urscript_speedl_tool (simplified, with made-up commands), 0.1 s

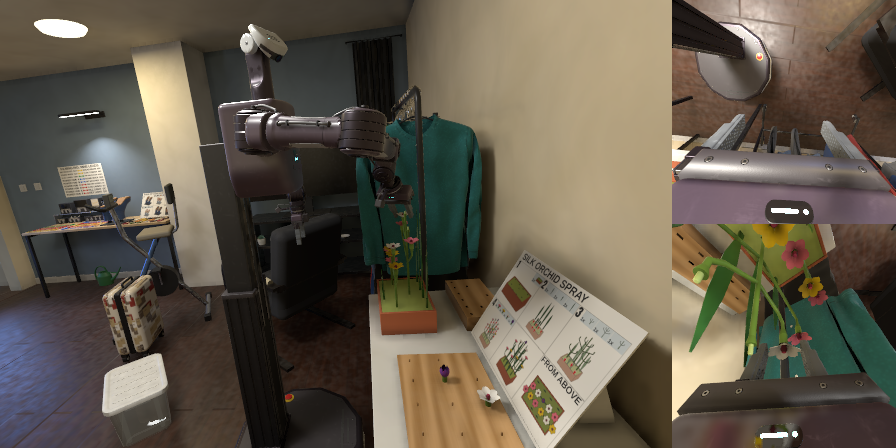R 209 261 1119, 33 82 48, -82 0 57, 45. L -203 404 1445, 0 100 0, 4 0 100, 110. Base. Camera 614, -2 24 97, 99 10 0

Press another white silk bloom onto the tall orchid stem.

right: speedl(in_tool([0.001, 0.011, 0.034, 0.00, 0.00, 0.00]), a=5)
right: rq_move(173)
left: speedl(in_tool([0.004, 0.001, 0.000, 0.00, 0.00, 0.00]), a=5)
left: rq_move(0)
set_base([0.000, 0.000, 0.00])
